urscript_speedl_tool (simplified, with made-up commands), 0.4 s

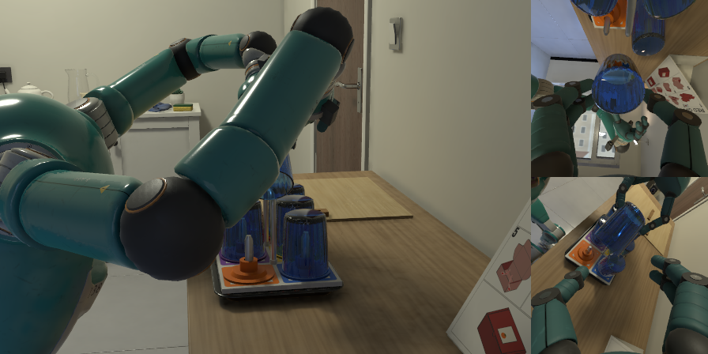R 42 165 941, -10 64 76, 65 -54 54, 87, tips 0 -53 146, 12 51 147, -12 51 146. L 1 188 1085, 6 62 -78, 100 2 10, 62, tips 0 39 145, 12 -42 146, -12 -38 146. Base. Camera 436, 0 22 97, 100 1 0

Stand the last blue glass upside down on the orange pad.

right: speedl(in_tool([-0.033, -0.033, -0.050, 0.51, -0.52, 0.00]), a=5)
right: rq_move(77)
right: set_thumb([0.000, 0.000, 0.000])
right: set_index([0.000, 0.000, 0.000])
right: set_middle([0.000, 0.000, 0.000])
left: speedl(in_tool([-0.014, -0.032, 0.046, -0.03, 0.72, -0.03]), a=5)
left: rq_move(160)
left: set_thumb([0.000, 0.000, 0.000])
left: set_index([0.000, 0.000, 0.000])
left: set_middle([0.000, 0.000, 0.000])
set_base([0.000, 0.000, 0.000])
